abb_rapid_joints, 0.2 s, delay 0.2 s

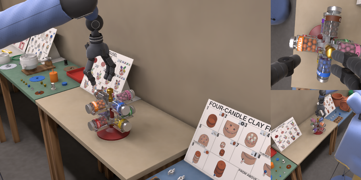R joints 121 47 -117 119 -77 15 153, 670 -271 306, 2 0 -100, 99 10 2, 58, tips 0 -41 177, 15 39 178, -15 39 178. Torso joints 746. Base. Camera -5 -1582 899, 50 76 -41, 82 -57 -5
MoveAbsJ [121.0,47.0,-116.9,119.1,-76.6,15.2,153.5], vmax, fine, tool0;
g_MoveTo 57.7;
Set_thumb [0.0,-40.9,176.9];
Set_index [15.2,39.1,178.3];
Set_middle [-15.2,39.5,178.5];
Set_torso [745.5];
Set_base [0.0,0.0,0.0];

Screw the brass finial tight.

MoveAbsJ [128.5,48.3,-120.9,126.4,-74.7,18.7,158.1], vmax, fine, tool0;
g_MoveTo 60.0;
Set_thumb [0.0,-41.3,176.9];
Set_index [15.2,40.0,178.2];
Set_middle [-15.2,40.9,178.4];
Set_base [0.1,0.0,0.0];
